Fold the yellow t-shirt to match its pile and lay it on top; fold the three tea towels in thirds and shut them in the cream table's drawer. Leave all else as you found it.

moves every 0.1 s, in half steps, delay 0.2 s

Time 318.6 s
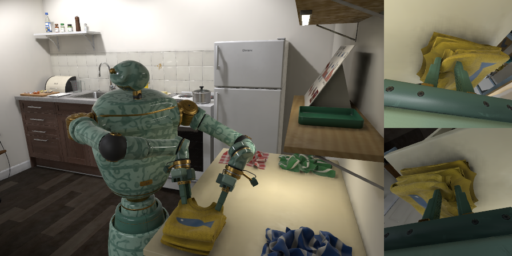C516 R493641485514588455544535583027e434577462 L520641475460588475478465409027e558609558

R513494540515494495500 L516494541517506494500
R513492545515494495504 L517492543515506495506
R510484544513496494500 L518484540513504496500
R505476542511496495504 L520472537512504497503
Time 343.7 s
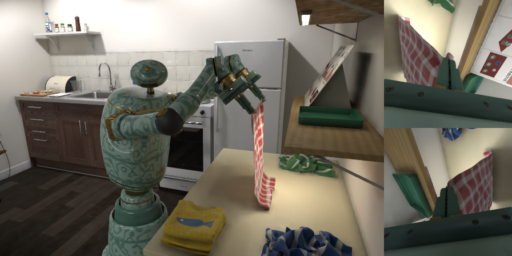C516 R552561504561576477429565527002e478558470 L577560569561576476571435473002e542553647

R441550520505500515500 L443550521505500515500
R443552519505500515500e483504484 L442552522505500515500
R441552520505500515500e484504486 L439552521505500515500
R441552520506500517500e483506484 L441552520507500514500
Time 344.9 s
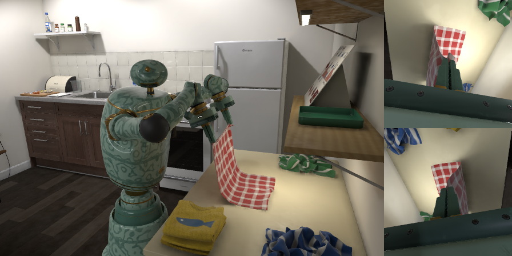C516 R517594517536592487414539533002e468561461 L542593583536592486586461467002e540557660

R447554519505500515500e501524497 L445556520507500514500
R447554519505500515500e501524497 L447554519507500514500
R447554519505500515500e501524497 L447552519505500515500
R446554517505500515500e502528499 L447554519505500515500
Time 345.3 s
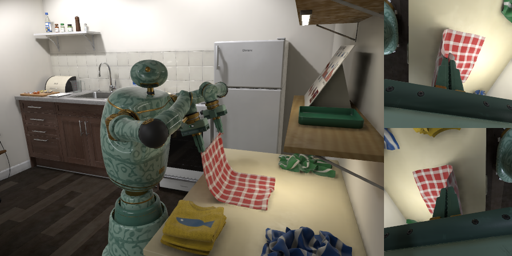C516 R506605522527596490410528534002e468566460 L531605587527596490589471466002e540561661

R447554519506500517500e502532499 L449556518505500515500
R452550517505500515500e503532501 L452552517505500515500
R469532510503500510500e503522501 L469530510
L487512506502500504500
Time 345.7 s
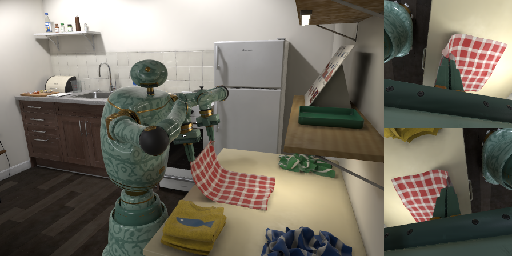C516 R495617526516599494408517535002e468572459 L520617591516598494592482465002e541567660

hold
hold
hold
hold
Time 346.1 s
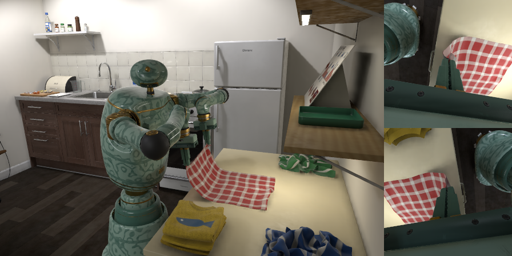C516 R493620527513599495407514535002e468574459 L518620592514599495592485465002e541568660

hold
L501498502
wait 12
R507524501502500504500 L508524503503500505500
R519546502503500510500 L519546502504500509500
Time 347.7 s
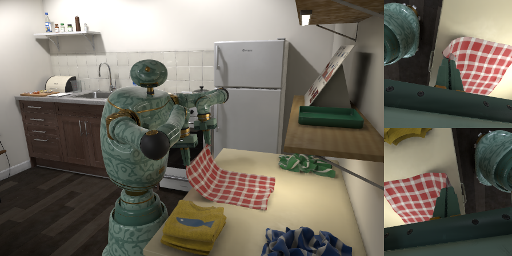C516 R493620527513599495407514535002e468574459 L518620592514599495592485465002e541568661

R529548499504500513500 L529548499504500513500
R535536494505500515500 L536536496505500515500
R543524488506500517500 L544524490506500517500e501532497
R552516483507500519500 L553516485507500519500
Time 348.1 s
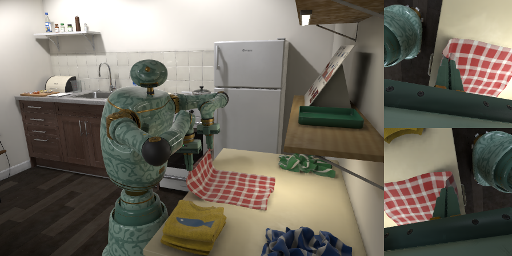C516 R498628527506600498407506535002e469582460 L523628592506600498593494465002e541576662

R557516481508500521500 L556516483507500519500
R556520482508500521500 L556520482509500518500
R551524482508500521500e519524520 L551524482510500520500
R548526481508500521500e520524523 L549526483508500521500
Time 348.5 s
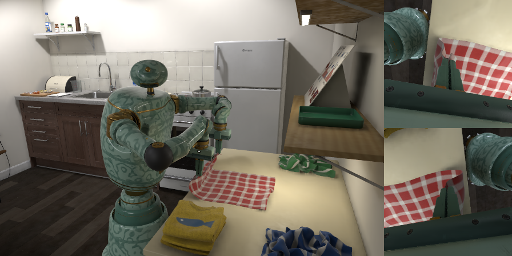C516 R507632523493600502407492535002e471585462 L532631589493600502593507464002e542580660

R547530482507500519500 L546530484507500519500
R541532484506500517500 L540532487506500517500
R536536487506500517500 L537534489506500517500
R534538488505500515500 L533538490507500514500
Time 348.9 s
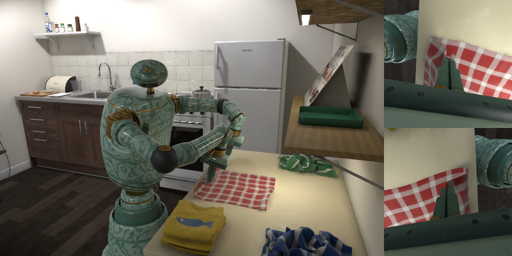C516 R517637519478597508409476534002e476589467 L543637585478597508591524465002e544583652

R529538490504502513500 L527538491506500513500
R524534490503500512500 L523534493505500511500
R518532491503500510500 L520532495504500509500
R514530493502500508500 L515528495504500507500
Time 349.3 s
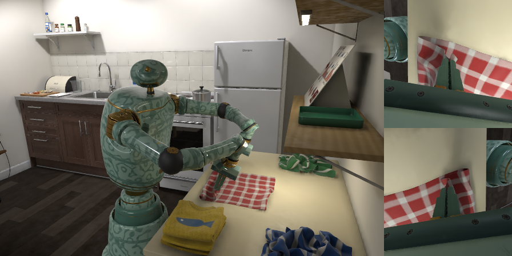C516 R525646517465593513413463533002e482594474 L550646582465593513587537467002e544589642

R513526494503500505500 L510524497503500505500
R509520496503500505500 L508520498502500504500
R504512498
hold
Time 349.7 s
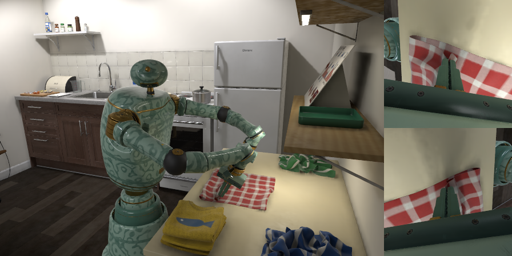C516 R528652515460590516415457532002e484597479 L553652581460590515584543468002e544592637

L498498501
hold
R502498499499500498534 L502500499500500500534
R513498494496500491500 L515500495498500492500
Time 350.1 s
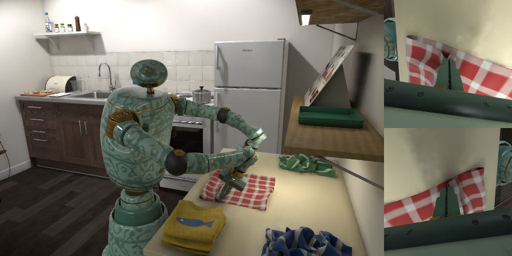C516 R529653515459590516416456532002e484598479 L554653581460590515584543468002e544592636

R524498490494500483500 L524498490494500483500
R519498493491500478500 L519498493491500478500
R508500498490500476500 L507500496491500478500
R506504499491500478500 L507502496490500476500
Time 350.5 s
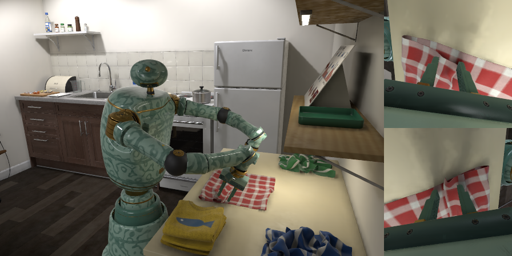C516 R532653514465593513413462533036e484598479 L557653579465593513587537467036e544592637

R512508497493500477500 L511506495490502476500
R519508493493500477500 L519508493491500478500
R524504490491500478500 L525506492493500477500
R539502485492500479500 L542502486493500477500
